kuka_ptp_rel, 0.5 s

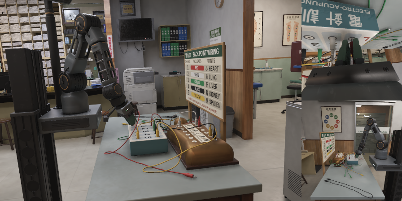R joints 42 24 141 86 27 -148, 356 -150 102, 45 20 -87, -40 91 0, 11. Torso joints 546. Base. Camera 323 -1284 390, 11 98 -16, 99 -12 -6

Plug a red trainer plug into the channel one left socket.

PTP_REL {A1 0.06, A2 3.99, A3 -0.93, A4 5.57, A5 0.10, A6 -6.37}
GRIP(0.0)
